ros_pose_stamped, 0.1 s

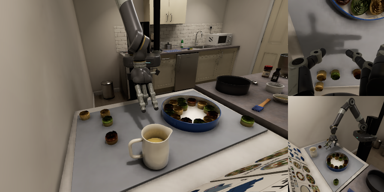R 554 79 107, 4 1 -100, 92 39 4, 56, tips 0 -41 175, 30 122 160, 0 39 178, -30 125 157. Base. Camera 1183 153 435, -90 -9 -43, -8 100 -4
pose: {position: {x: 0.5535, y: 0.0789, z: 0.1070}, orientation: {x: 0.554, y: 0.832, z: 0.015, w: 0.011}}
gripper: {position: 0.0564}
thumb: {thumb_x: 0.0000, thumb_y: -0.0410, thumb_z: 0.1754}
index: {index_x: 0.0303, index_y: 0.1215, index_z: 0.1598}
middle: {middle_x: 0.0000, middle_y: 0.0388, middle_z: 0.1780}
ring: {ring_x: -0.0303, ring_y: 0.1248, ring_z: 0.1568}
base: {forward: 0.0000, left: 0.0000, turn_left: 0.000}

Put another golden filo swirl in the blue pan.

pose: {position: {x: 0.5594, y: 0.0246, z: 0.1069}, orientation: {x: 0.536, y: 0.844, z: 0.016, w: 0.011}}
gripper: {position: 0.0567}
thumb: {thumb_x: 0.0000, thumb_y: -0.0414, thumb_z: 0.1755}
index: {index_x: 0.0303, index_y: 0.1265, index_z: 0.1558}
middle: {middle_x: 0.0000, middle_y: 0.0390, middle_z: 0.1780}
ring: {ring_x: -0.0303, ring_y: 0.1253, ring_z: 0.1569}
base: {forward: 0.0001, left: 0.0000, turn_left: 0.000}
